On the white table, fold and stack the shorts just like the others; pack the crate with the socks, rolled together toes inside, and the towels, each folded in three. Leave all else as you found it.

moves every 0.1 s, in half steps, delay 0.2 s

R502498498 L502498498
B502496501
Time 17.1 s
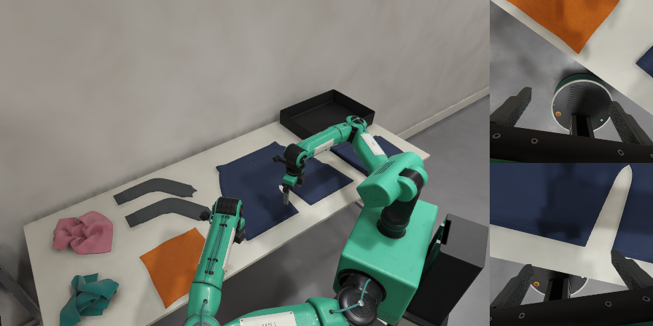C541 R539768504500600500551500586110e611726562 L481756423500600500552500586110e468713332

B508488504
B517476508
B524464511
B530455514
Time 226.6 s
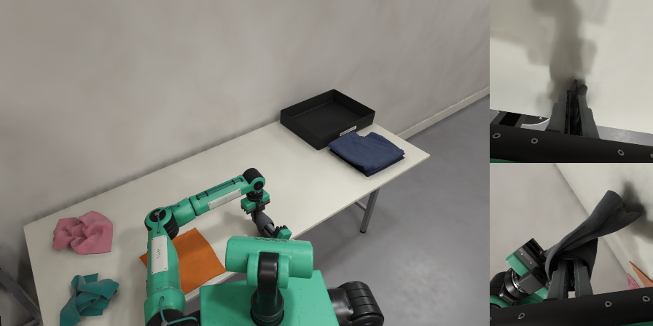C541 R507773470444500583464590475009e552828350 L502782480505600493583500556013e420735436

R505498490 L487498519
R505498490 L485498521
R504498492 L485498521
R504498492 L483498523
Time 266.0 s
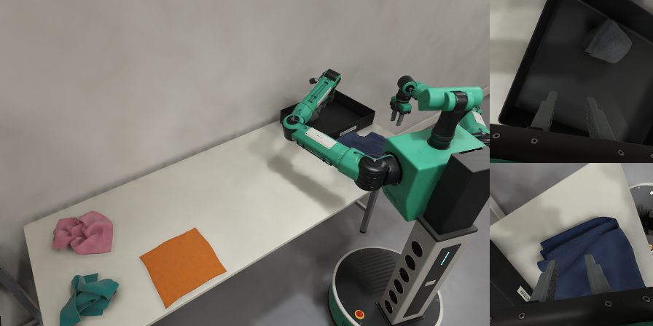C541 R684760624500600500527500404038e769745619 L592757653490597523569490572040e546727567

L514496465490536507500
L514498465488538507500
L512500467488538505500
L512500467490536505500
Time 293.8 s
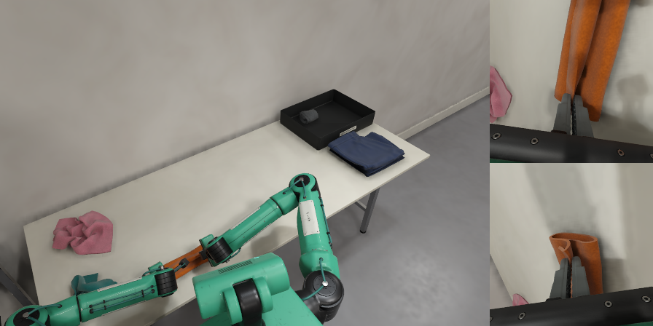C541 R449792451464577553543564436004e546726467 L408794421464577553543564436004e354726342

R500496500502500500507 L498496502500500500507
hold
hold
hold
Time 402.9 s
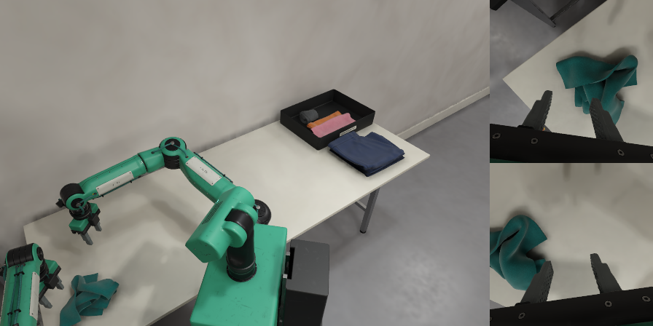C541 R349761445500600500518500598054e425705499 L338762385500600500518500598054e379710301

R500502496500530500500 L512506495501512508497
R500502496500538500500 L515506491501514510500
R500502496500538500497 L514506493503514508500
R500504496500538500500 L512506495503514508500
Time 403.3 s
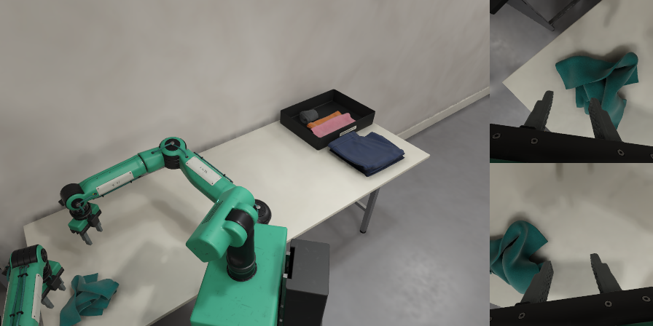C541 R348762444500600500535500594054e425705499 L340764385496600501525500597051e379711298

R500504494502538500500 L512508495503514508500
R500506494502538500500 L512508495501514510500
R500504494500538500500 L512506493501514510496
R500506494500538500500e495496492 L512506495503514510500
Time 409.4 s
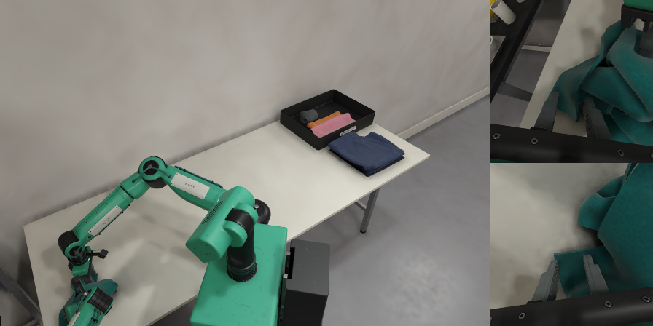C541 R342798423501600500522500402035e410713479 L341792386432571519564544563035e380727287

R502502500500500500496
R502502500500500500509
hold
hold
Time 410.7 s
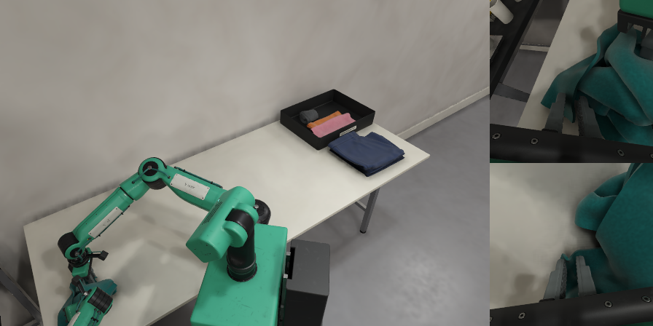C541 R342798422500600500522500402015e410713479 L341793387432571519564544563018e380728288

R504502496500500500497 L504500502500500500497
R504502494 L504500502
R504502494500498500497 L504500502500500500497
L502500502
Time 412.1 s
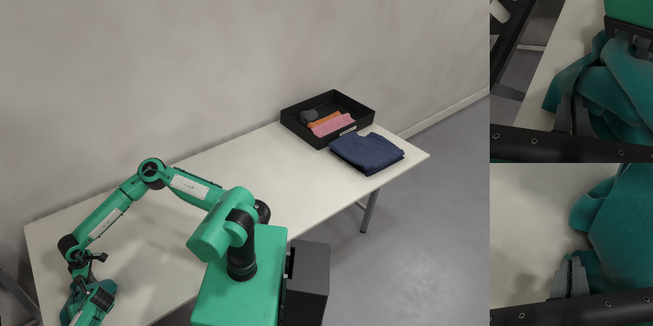C541 R343798420500600500522500402004e410712478 L342794388433571519564544563004e380729289

R503480508502492502500 L508484501494504498500
R503478508502484504500 L508484501486506493500
R503476510502482504500 L508482501485508491500
R505474512502480504500 L506480500485508489500
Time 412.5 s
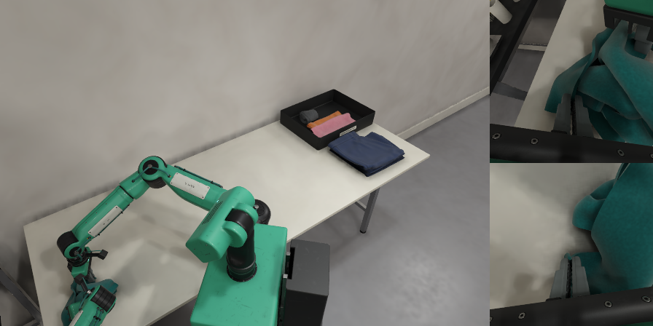C541 R343795421499600500526501403004e411710480 L344791388434573519566545560004e380726289

R505472510502480504500e508484506 L506478500485508489500e499466516
R507470510502480504500 L506476500483508489500
R509468513502480502500 L506472500483508491500
R509466517502480502500 L506470500485508491500
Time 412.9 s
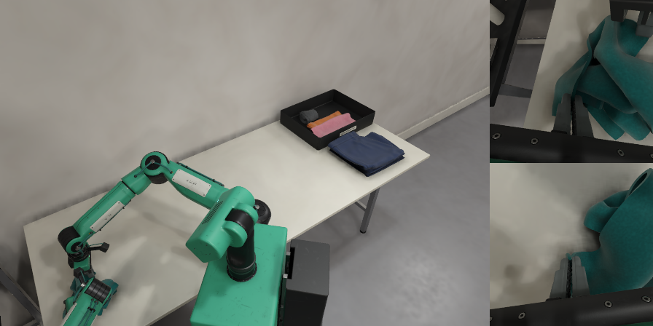C541 R343790423497600501538502407004e413707482 L345788388440578514572546553003e380721290

R509464515502480504500 L506468500485508489500
R509462515502480504500 L506468498485508489500
R511460517502480504500 L504462500485508489500
R511458519502480504500 L504460500485508489500
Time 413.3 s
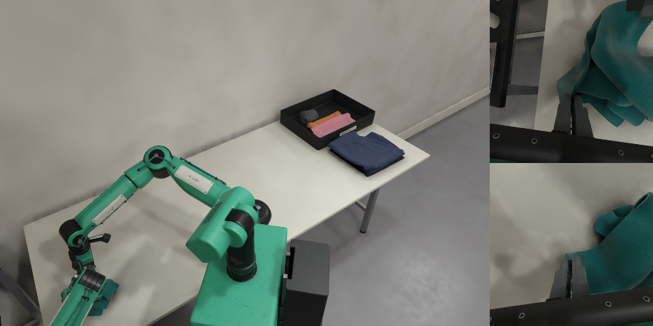C541 R345783427494600502552505415004e417703486 L346782388447585507579546541003e380713294

R513456519502482504500 L502458500485508491500
R513456517502482502500 L504462500485506491500e503470522
R509472511500488502500 L502474500490504493500
L502488500496502498500
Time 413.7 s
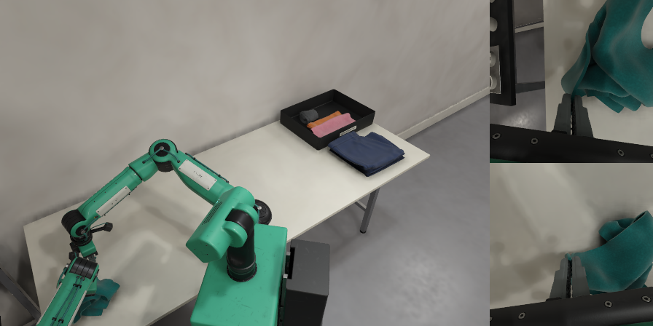C541 R347774431490600502563508422004e421699491 L346774388454589500584544531003e380707297

hold
hold
hold
hold
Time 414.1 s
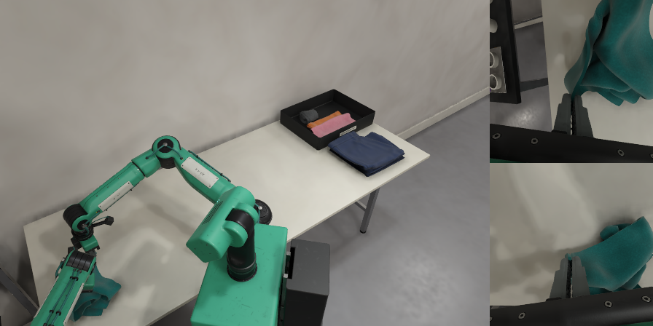C541 R348772432490599501566508425004e422698492 L346772388455590498585543529003e381705298

R506482504504490506500 L502484500500504498500
R508468506505482510500 L502472502500506496500
R510460507505478512500 L504462502500508494500
R510462507505478512500 L504460502498510494500
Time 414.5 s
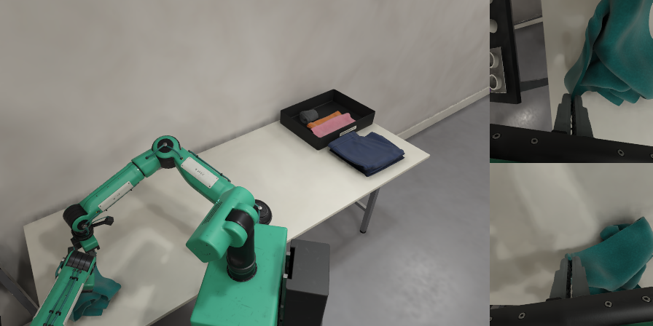C541 R348770432487599503568511428004e424696493 L346770388456590499586542528003e381704298

R509460509505478512500e519476511 L502460502498510494500
R509458509507478512500e521476511 L504460504500508494500
R510454507507478512500 L506456504500508494500
R511454509505478512500 L506454504498508494500
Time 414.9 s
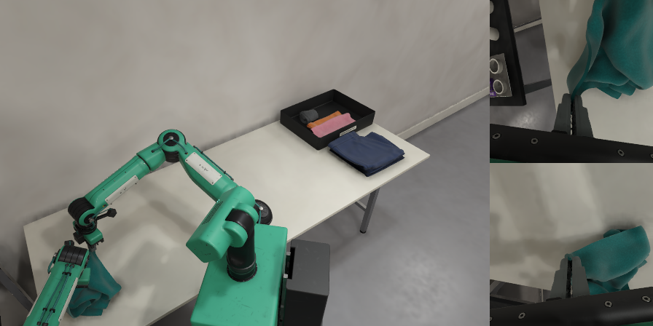C541 R349763434479598504576518438004e427693496 L346763389460592501589539522003e382702297

R511452509505478512500 L506452504499508492500
R513450511505480512500 L506452504500508494500
R513446511505484510500 L506448504500508500500e508476504
R515444511505490508500 L506444504498510504500e510470507
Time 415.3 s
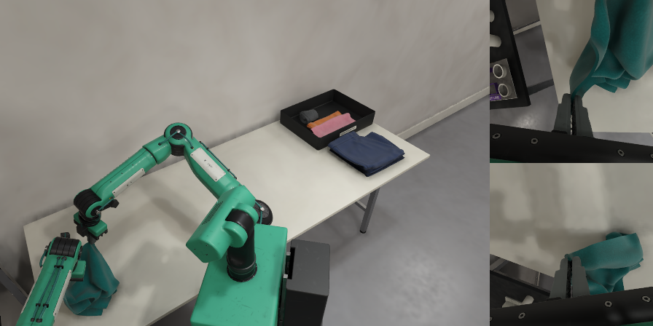C541 R351753436469595504584529454004e435688501 L347753390465594503593534516003e383698297

R517440513506492506500 L509440509498510506500
R519438515506492506500 L509436511497510508500
R519434515506492506500e528476508 L511434511497510508500
R519432517508494506500e528474506 L515432511497510508500
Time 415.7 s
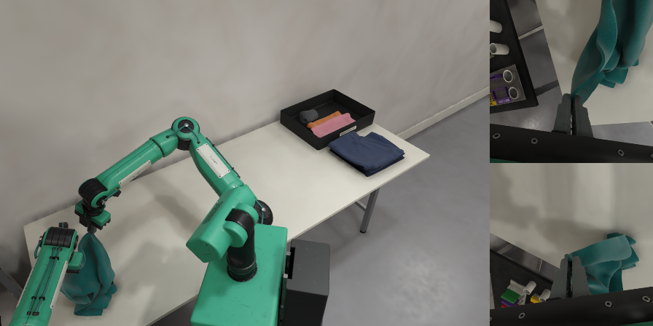C541 R355741439463593505585536462004e441684504 L348741392463593504593537510003e385692298

R519430517508494506500e528478508 L517430511497510508500
R519430517506492506500e527482510 L517428513497510508500
R519430519506492506500e528482508 L515428515497508508500
R519430519506492506500 L517430513498508506500
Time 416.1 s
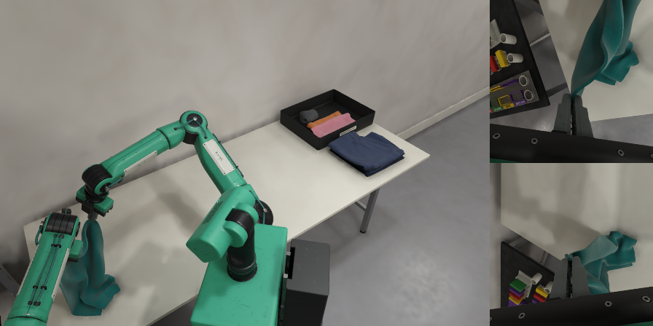C541 R358727443458591507585541468004e448679506 L351727394458591505591542502003e388685300

R519434517506492506500 L517432513498510506500
R519436517506494506500 L517436513497510508500
R517440517506494506500 L515440513499510508500e515472513
R517442515508494506500 L515444511499510508500
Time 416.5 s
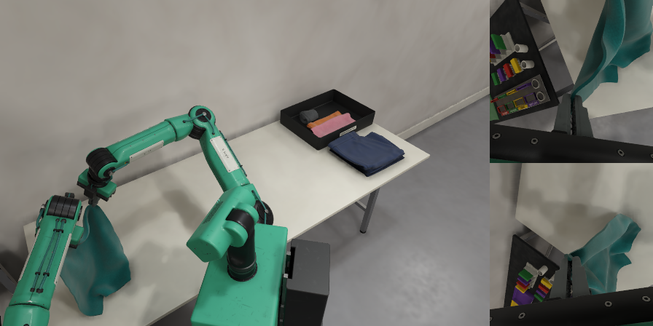C541 R362713447454589507585546474004e454676508 L354713398454589507589546495003e391679303

R517448513508492506500 L513446509497510508500
R517452513506494504500 L513452509498508506500
R517456513506494504500e518488501 L511456509498508506500
R515460511506494504500 L511462509498508506500
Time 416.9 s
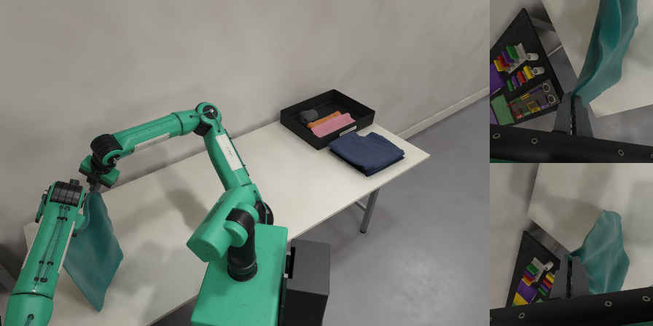C541 R365702450450586509584551480004e459674510 L357702400450586509585551488003e394673306

R510476505 L508476504498506504500
R504490500 L504490500
R500498498
hold
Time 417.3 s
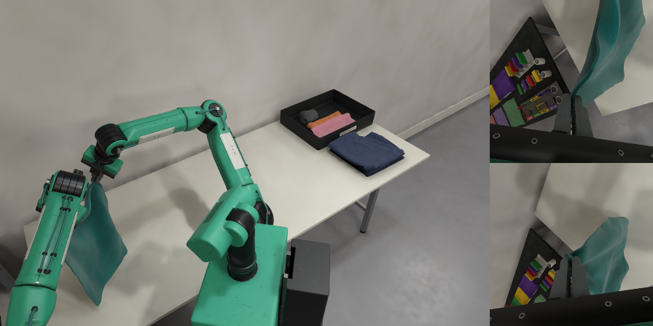C541 R368696453448585510583553484004e462673510 L358695402448585510583553484003e395671307

hold
hold
R504498496 L504496496
R502498494 L502496494
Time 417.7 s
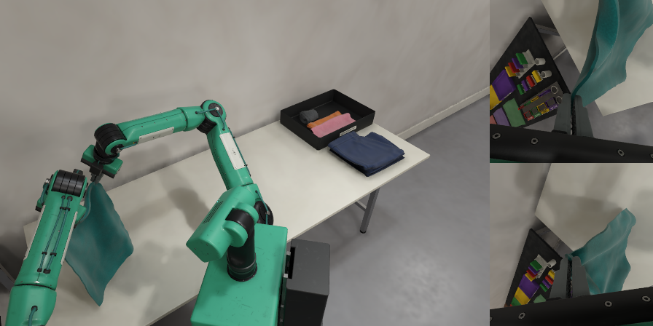C541 R368696453448585510583553484004e461673510 L358696402448585510583553484003e395671307

L502498494
hold
hold
hold
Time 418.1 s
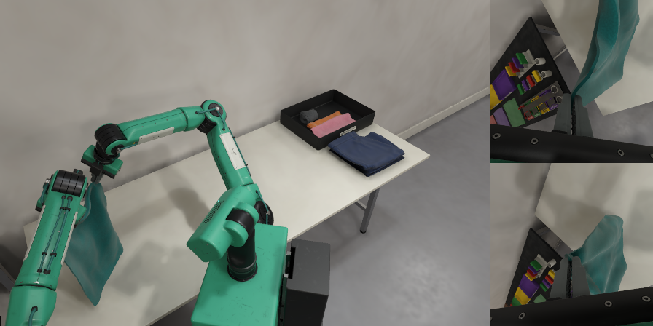C541 R368696452448585510583553484004e461673510 L358695402448585510583553484003e395671307

hold
hold
B499499499
B497497492
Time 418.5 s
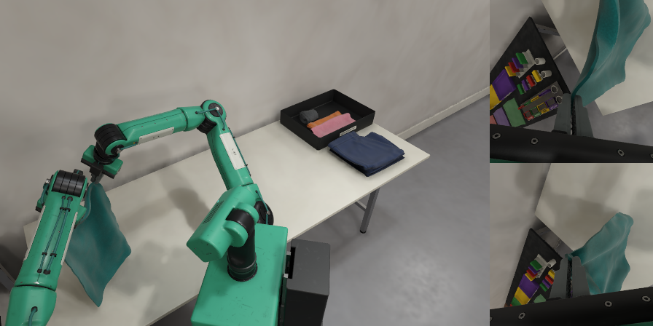C541 R368696452448585510583553484004e461673510 L358695402448585510583553484003e395671307

B493493480
B489488468
B485484457
R508496504 B481481447
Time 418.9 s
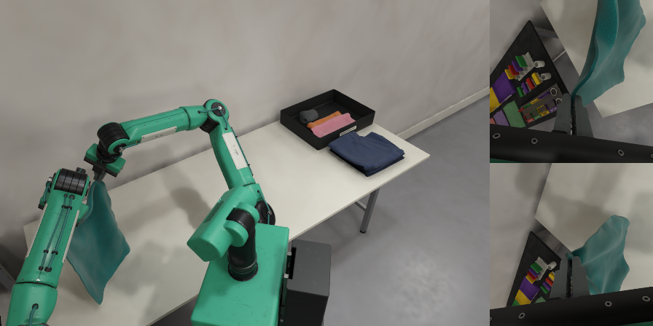C541 R371696456449585512583553482004e467673512 L360696406448585512583553482003e395671311

B478478437
B475475430
B473473424
B471472421
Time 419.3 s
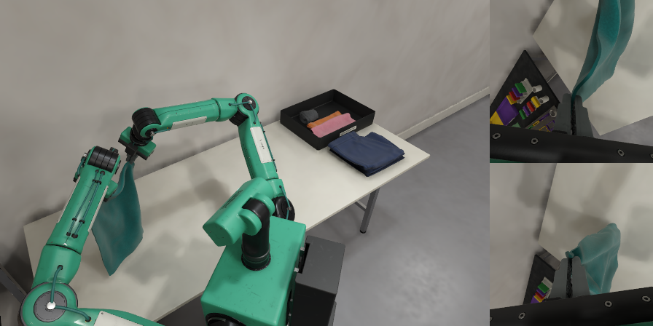C541 R394696482451585519579553470004e497673522 L376695434451585519579553470003e396671333

B470472419
B470472419
B471473421
B473474426
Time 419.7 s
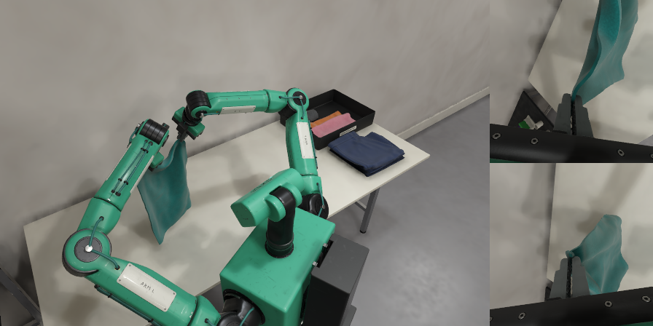C541 R436696513456585529571553453004e545673529 L407696470456585529570553453003e404671367

B476476431
B479478438
B482481447
B485485458
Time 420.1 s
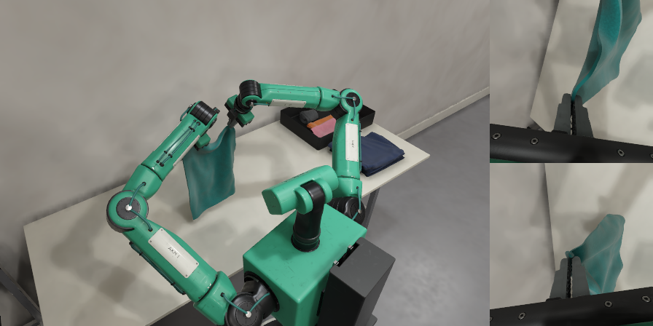C541 R487695534464585539557553437004e600673523 L449695499464585539557553437003e423671403

B489489470
B493493482
hold
hold
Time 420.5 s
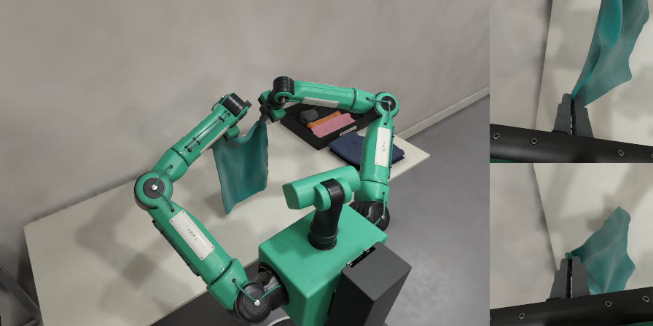C541 R510695539468585543550553432004e617672517 L469695509468585543550553431003e431671413

hold
hold
hold
hold
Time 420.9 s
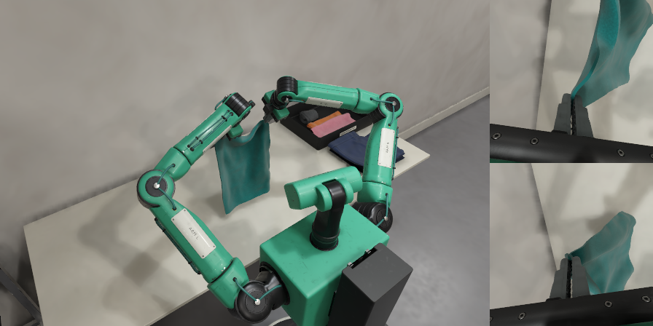C541 R512696539469585543550553431004e620672517 L470696510469585543549553431003e432671415

hold
hold
hold
L500498496
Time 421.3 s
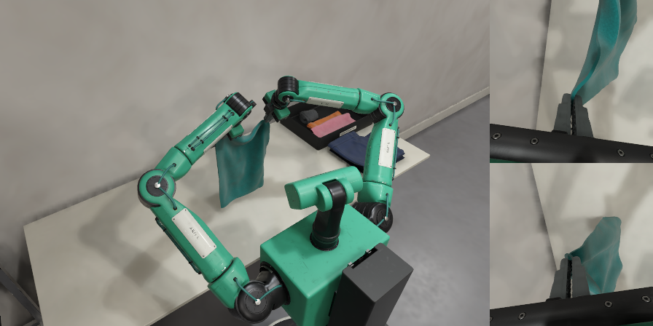C541 R513695539469585543549553431004e620673517 L471695509469585543549553431003e432671415

hold
hold
hold
hold
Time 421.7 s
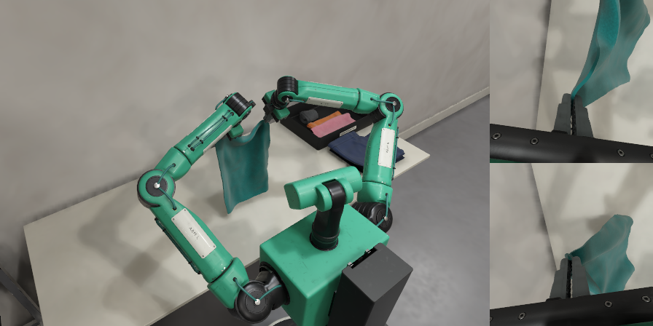C541 R513696539469585543549553431004e620673517 L471695509469585543549553431003e432671415

hold
hold
hold
hold
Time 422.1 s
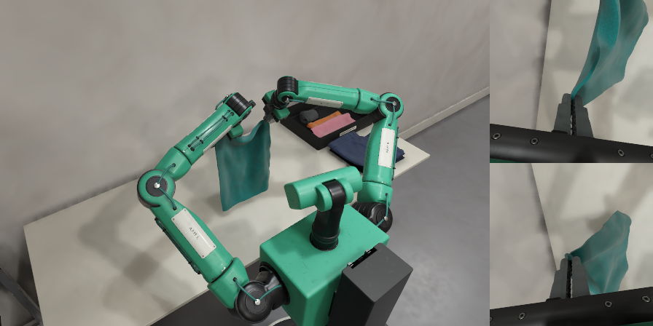C541 R513696539469585543549553431004e620673517 L471695509469585543549553431003e432671415

hold
hold
hold
hold
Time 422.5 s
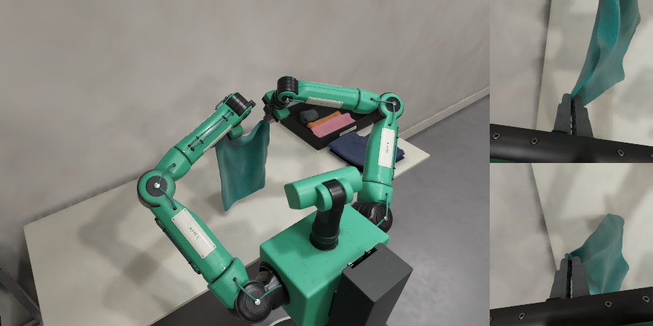C541 R513695539469585543549553431004e620673517 L471695509469585543549553431003e432671415

hold
hold
hold
hold
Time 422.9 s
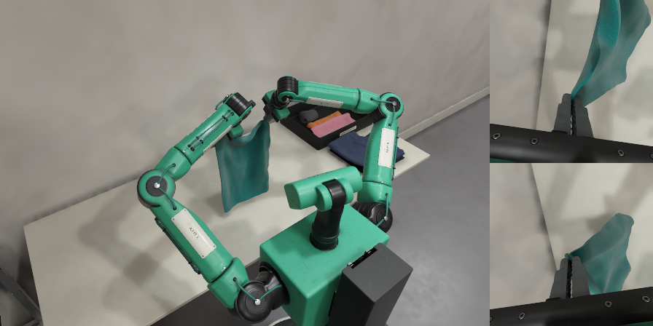C541 R513695539469585543549553431004e620673517 L471695509469585543549553431003e432671415

hold
hold
hold
hold
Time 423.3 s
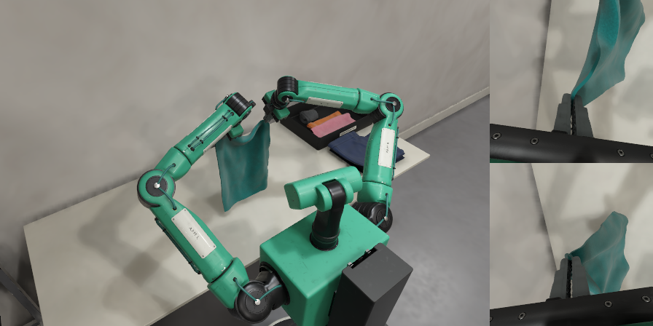C541 R513696539469585543549553431004e620673517 L471695509469585543549553431003e432671415

hold
hold
hold
hold
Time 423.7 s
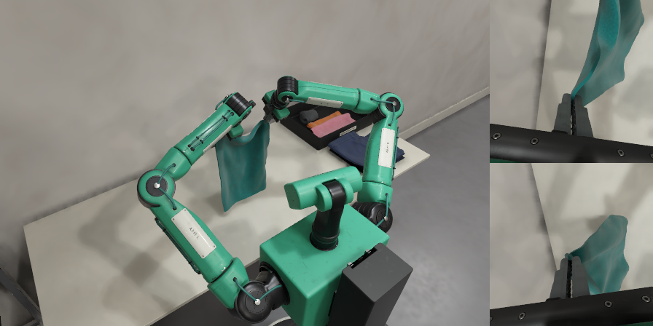C541 R513696539469585543549553431004e620673517 L471695509469585543549553431003e432671415

hold
hold
hold
hold
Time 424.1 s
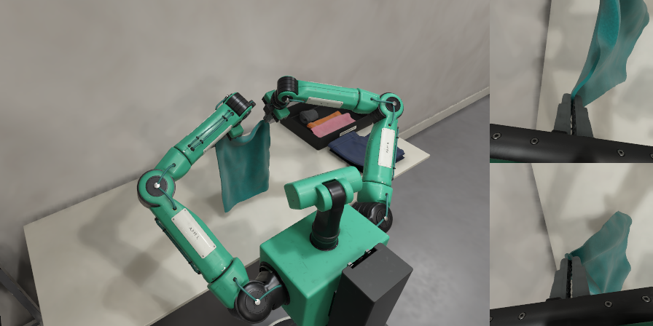C541 R513696539469585543549553431004e620673517 L471695509469585543549553431003e432671415

hold
hold
hold
hold
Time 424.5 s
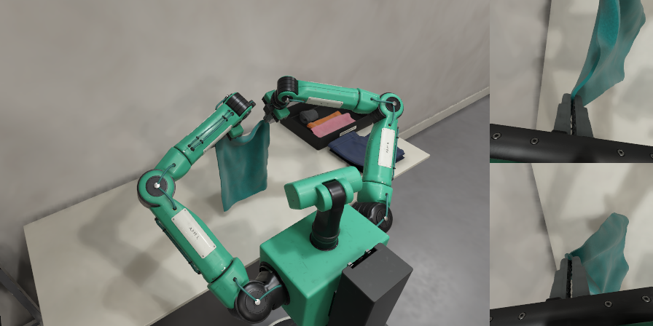C541 R513696539469585543549553431004e620673517 L471695509469585543549553431003e432671415

hold
hold
hold
hold
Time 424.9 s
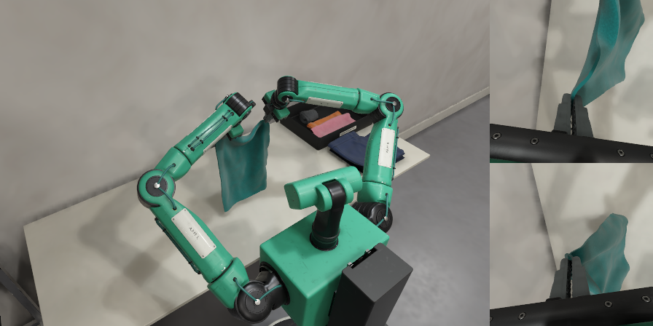C541 R513696539469585543549553431004e620673517 L471695509469585543549553431003e432671415

hold
hold
hold
hold
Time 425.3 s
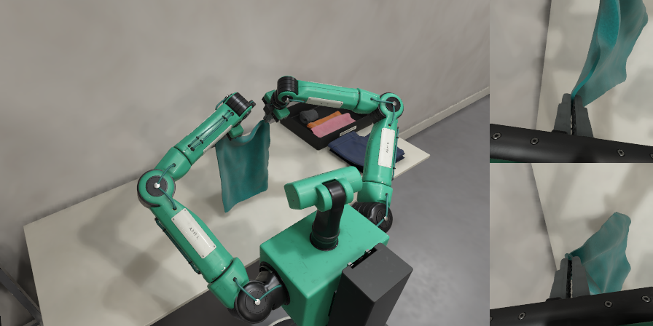C541 R513696539469585543549553431004e620673517 L471695509469585543549553431003e432671415

hold
hold
hold
hold
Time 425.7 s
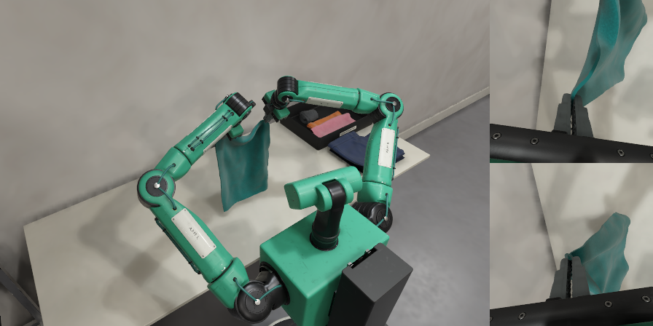C541 R513696539469585543549553431004e620673517 L471695509469585543549553431003e432671415

hold
hold
hold
hold
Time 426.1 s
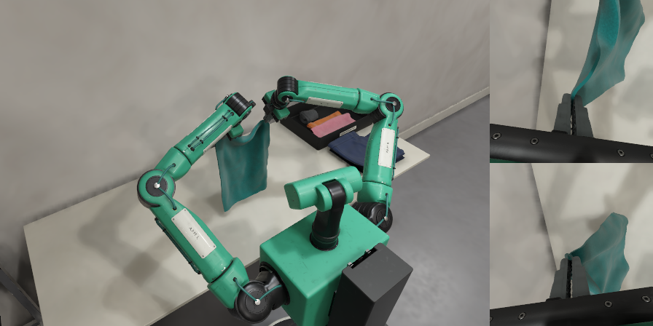C541 R513696539469585543549553431004e620673517 L471695509469585543549553431003e432671415

hold
hold
hold
hold
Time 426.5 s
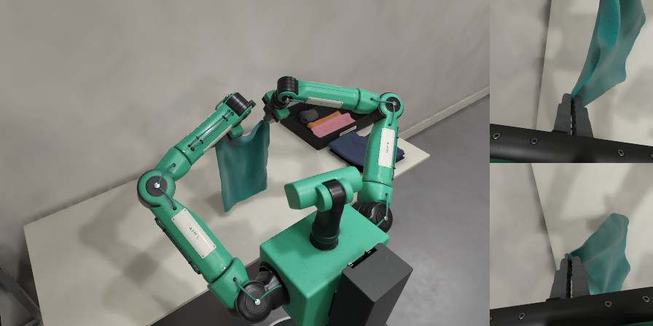C541 R513696539469585543549553431004e620673517 L471695509469585543549553431003e432671415

hold
hold
hold
hold
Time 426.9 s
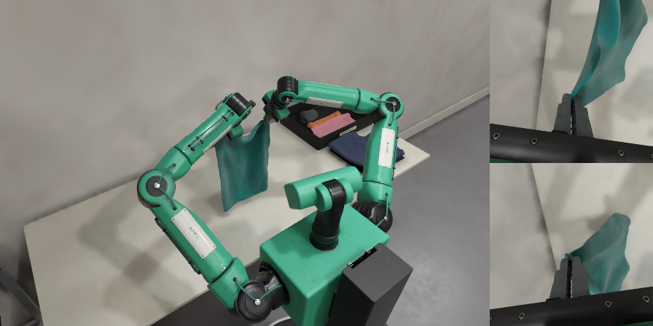C541 R513696539469585543549553431004e620673517 L471695509469585543549553431003e432671415

R496498500 L496498500
R494496504 L490496501
R490498505 L486498505
R485498509 L482498507
R481498513 L477498511502500500500
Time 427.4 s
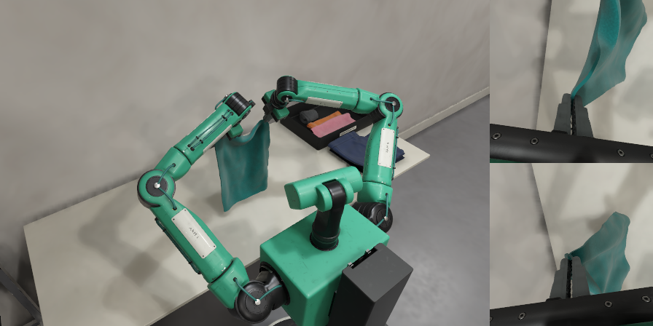C541 R512695540469585543550553431004e619673517 L470695510469585543549553431003e432672415

R477498517 L471496514
R471498520502502502500 L465498518
R464498524 L459498521502500502500
R458500529 L452498527
